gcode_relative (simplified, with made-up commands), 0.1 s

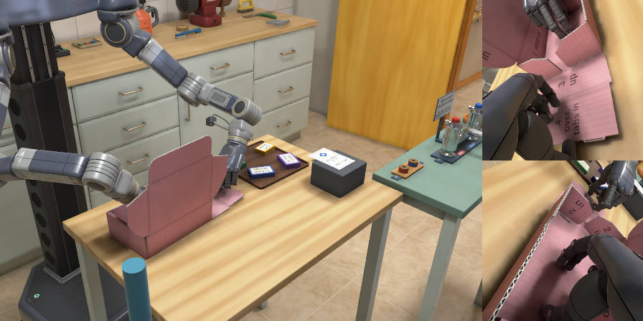R 534 -123 17, 5 0 -100, 7 100 1, 58, tips 15 9 125, 24 81 125, 6 82 125, -10 40 66, -21 39 59. L 561 123 11, 3 -12 -99, -22 97 -12, 31, tips 15 -14 109, 16 -75 107, 6 -44 74, -10 -40 66, -22 -39 60. Base. Camera 1304 -758 741, -53 70 -48, 79 61 1

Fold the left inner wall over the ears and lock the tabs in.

T1 G91 G1 X0.0 Y0.0 Z0.0 A0.0 B0.0 C0.0 S58.4
T2 G91 G1 X-0.5 Y-4.0 Z8.1 A0.0 B0.0 C0.0 S15.7
